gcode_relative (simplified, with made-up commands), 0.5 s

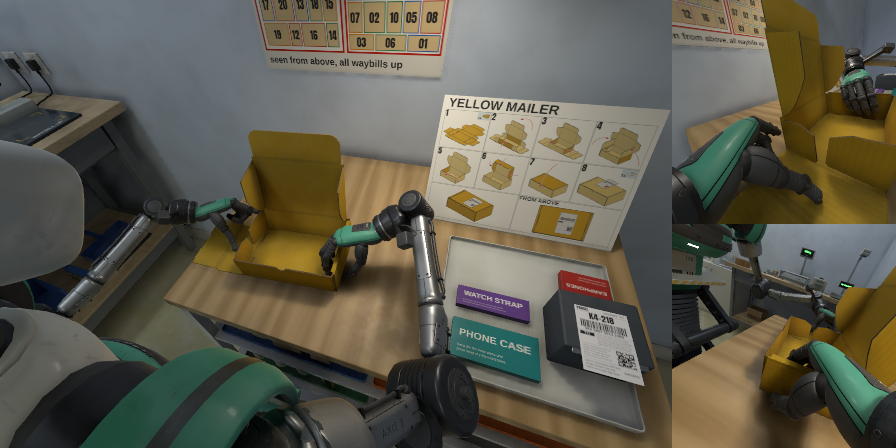R 449 -147 812, -42 23 -88, -10 95 29, 28, tips 15 26 124, 21 68 125, 4 68 125, -12 68 122, -28 71 109. L 511 132 803, -1 -67 -74, -81 44 -39, 69, tips 38 9 122, 15 -106 124, 6 -44 74, -10 -40 66, -21 -39 59. Base. Camera 102 -326 1392, 61 30 -73, 35 -93 -9

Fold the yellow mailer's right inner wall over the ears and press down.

T1 G91 G1 X1.3 Y1.1 Z-5.4 A-13.4 B-14.7 C0.6 S28.3
T2 G91 G1 X0.0 Y0.0 Z0.0 A0.0 B0.0 C0.0 S74.3
T2 M100 (thumb) -3.6 -0.4 -0.4
